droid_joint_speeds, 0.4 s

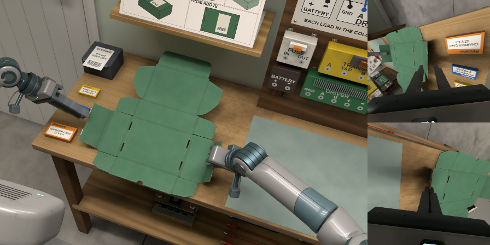R joints 86 57 -94 118 -105 51 -121, 617 -195 823, 38 42 -82, -18 91 38, 3. L joints 66 64 -65 109 -80 57 -145, 618 253 862, 29 -62 -73, 14 78 -61, 33. Torso joints 578. Base. Camera -79 -297 1869, 61 18 -78, 34 -94 5

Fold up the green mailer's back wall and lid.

[0.00, 0.00, 0.00, 0.00, 0.00, 0.00, 0.00, 0.96, 0.11, -0.28, -0.03, -0.74, 0.42, 0.34, 0.08, 0.83, 0.000, 0.000, 0.000, 0.000]
